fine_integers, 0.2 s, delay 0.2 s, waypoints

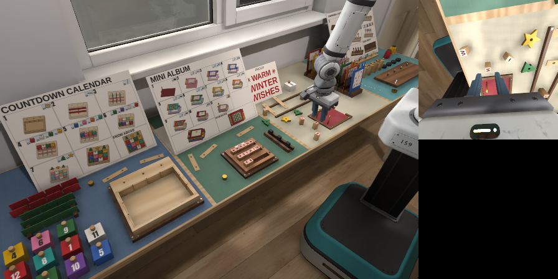R 129 -340 804, -17 4 -99, -22 -98 0, 30. Base. Camera 1018 -24 1416, -51 -56 -65, -72 69 -3
12881,-34024,80354,-30928,3438,2662,2969,0,0,0

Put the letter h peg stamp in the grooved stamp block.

12751,-34037,78140,-30929,3440,2676,2969,5,-2,1
